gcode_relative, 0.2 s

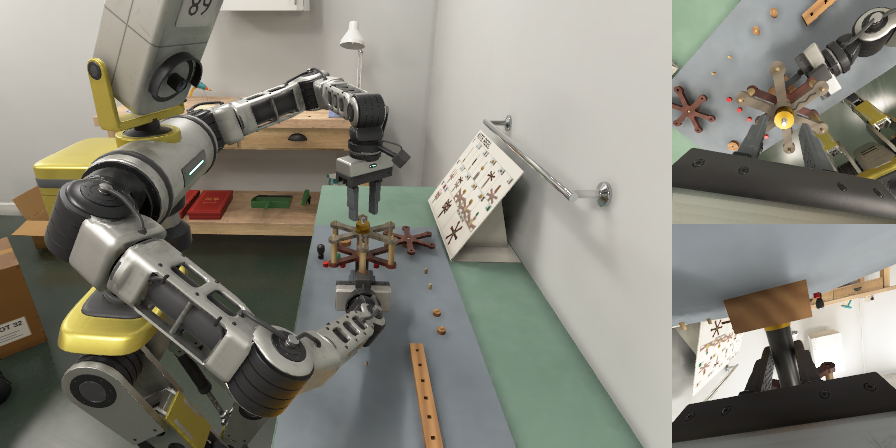R 411 116 844, 0 99 -14, -100 0 0, 29. L 411 117 1005, 0 0 -100, -78 -62 0, 44. Base. Camera 383 -716 1386, -3 90 -44, 100 4 0

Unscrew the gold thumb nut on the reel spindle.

T1 G91 G1 X0.0 Y0.0 Z0.0 A0.0 B0.0 C0.0 S0.1
T2 G91 G1 X0.0 Y0.0 Z-14.0
